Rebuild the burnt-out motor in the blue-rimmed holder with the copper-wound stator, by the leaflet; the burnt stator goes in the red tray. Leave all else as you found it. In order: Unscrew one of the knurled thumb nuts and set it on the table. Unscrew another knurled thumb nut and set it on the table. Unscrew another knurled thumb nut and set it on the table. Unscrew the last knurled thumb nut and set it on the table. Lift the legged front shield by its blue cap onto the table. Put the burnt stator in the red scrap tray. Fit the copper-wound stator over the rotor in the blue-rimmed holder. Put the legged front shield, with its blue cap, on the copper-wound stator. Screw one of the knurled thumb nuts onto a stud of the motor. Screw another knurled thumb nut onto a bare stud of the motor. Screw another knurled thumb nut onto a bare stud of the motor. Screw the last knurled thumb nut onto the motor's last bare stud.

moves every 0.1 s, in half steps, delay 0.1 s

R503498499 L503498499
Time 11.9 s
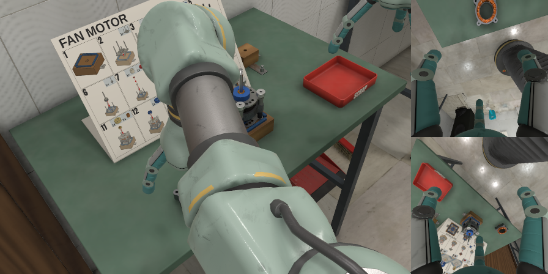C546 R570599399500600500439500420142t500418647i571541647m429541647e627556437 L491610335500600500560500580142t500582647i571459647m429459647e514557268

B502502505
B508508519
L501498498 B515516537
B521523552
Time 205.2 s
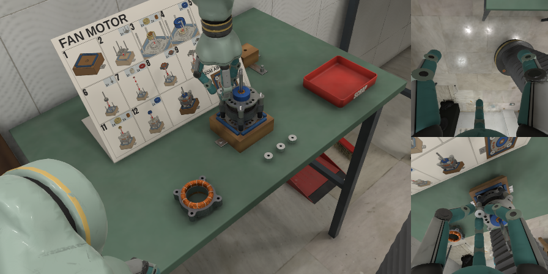C546 R498636422500600500593500464021t500482647i515510646m483509647e569568426 L467610286500600500536500593142t500582647i571459647m429459647e508557228

R506498499500556500500t500506500i496496500m505498500
R506498499500478500500t500502499i498498499m502499499
R504498498500414500500t500506496i493497496m506496496
R503500499500370500500t500510494i488494493m510493493
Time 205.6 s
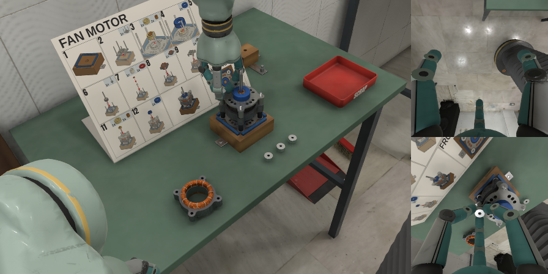C546 R499636421500600500586500449015t500485647i513508647m486507647e569569427 L467610286500600500536500593142t500582647i571459647m429459647e508557228

R503498499500350500500t500510495i490494494m511495494
R503496499500342500500i490493494m512496495
R503496499500348500500t500507497i492494496m510497496
R504496500500388500500t500503499i497498499m503499499
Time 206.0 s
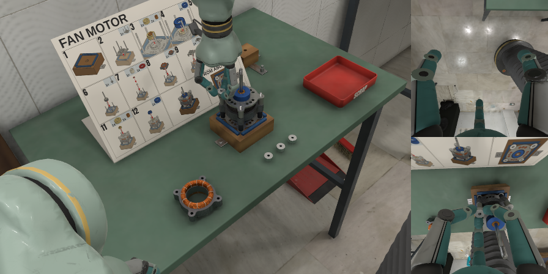C546 R498636421500600500598500518014t500486646i512509646m486506646e569568426 L467610286500600500536500593142t500582647i571459647m429459647e508557228

R504496500500444500500t500499500i501500500m499500500
R504498500500522500500t500498500i502501500m498501500
R503498499500586500500
R503498499500630500500
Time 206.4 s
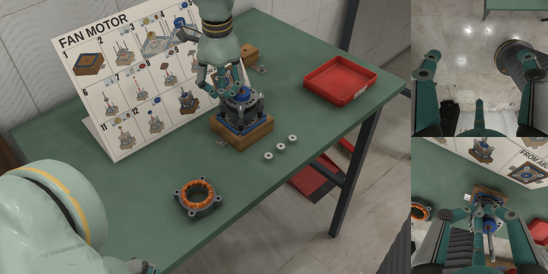C546 R499636421500600500591499542018t500483647i514509646m484507646e569567426 L467610285500600500536500593142t500582647i571459647m429459647e508557228

R503498499500650500500m501500500
R503498499500658500500
R503498499502652501500t500504500i497497500m504500500
R503498499500612500500t500505500m505499500
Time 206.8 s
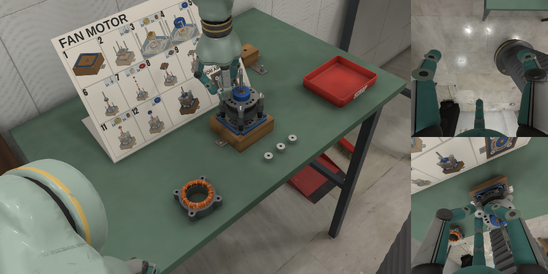C546 R499636421501600500594499465019t500483647i514510646m484507646e569568426 L467610286500600500536500593142t500582647i571459647m429459647e508557228

R506498499500556500500t500501500i499498500m505499500
R506498499500478500500t500503498i495498498m504497498
R504498498500412500500t500507496i490496495m508494495
R503498499500370500500t500511494i486495492m511492492
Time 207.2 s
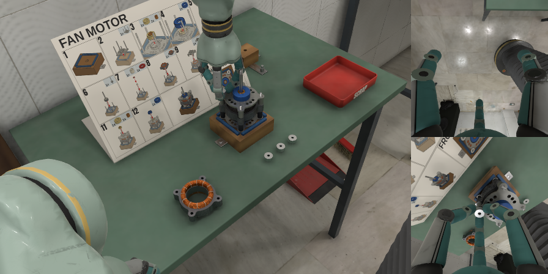C546 R499636421500600500582500442015t500484647i514507647m486507647e569569427 L467610286500600500536500593142t500582647i571459647m429459647e508557228

R503498499500350500500t500508496i492497495m508496495
R503496499499344502500i492495495m510496495
R504496498499348502500t500506497i494496497m508497496
R504496498500388500500t500502499i498498499m503499499
